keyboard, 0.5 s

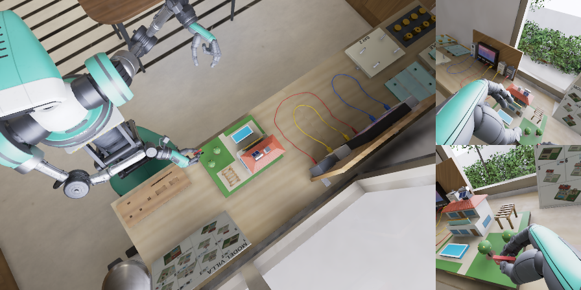R -93 1172 271, 67 58 46, 56 1 -83, 2, tips 15 37 124, 23 54 125, 6 54 125, -10 43 56, -22 42 51. L -44 816 531, -7 65 -76, -100 0 8, 44, tips 15 -17 125, 24 -77 126, 6 -76 125, -10 -40 66, -21 -39 59. Base. Camera 1261, 1 97 26, 100 -1 0

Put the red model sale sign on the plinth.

R> d13 f18 w9 x2
